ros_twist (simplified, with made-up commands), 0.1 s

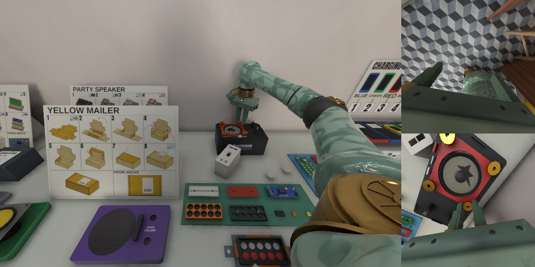R 488 -611 935, 0 1 -100, 100 1 0, 20. L 381 327 640, 0 -1 -100, 17 -99 0, 110. Base. Head -44 34. Camera 185 -61 1269, 60 -58 -56, -69 -72 0

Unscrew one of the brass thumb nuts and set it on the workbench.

right_twist: {linear: {x: 0.000, y: 0.000, z: 0.000}, angular: {x: 0.02, y: 0.02, z: -1.22}}
right_gripper: {position: 0.035}
left_twist: {linear: {x: 0.000, y: 0.000, z: 0.000}, angular: {x: 0.00, y: 0.00, z: 0.00}}
left_gripper: {position: 0.110}
cmd_vel: {linear: {x: 0.000, y: 0.000}, angular: {z: 0.00}}
head: {pan: 0.00, tilt: 0.00}
